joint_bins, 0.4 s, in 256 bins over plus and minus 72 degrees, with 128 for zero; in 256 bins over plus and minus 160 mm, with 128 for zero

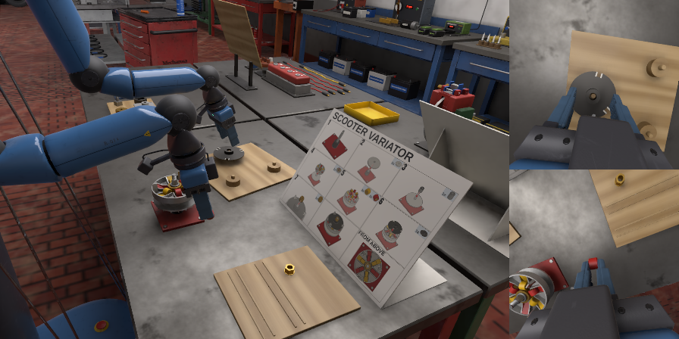R joints -10 -8 112 -1 -91 10, 425 -159 134, 21 1 -98, 0 -100 -1, 14. L joints 9 10 81 -3 -71 11, 563 307 84, 32 11 -94, 33 -94 0, 60. Torso joints 815. Base. Camera 355 -810 599, 23 84 -49, 97 -24 4

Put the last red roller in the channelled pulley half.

98 133 128 125 112 169 26 128 128 128 128 128 128 163 128 128 128 128
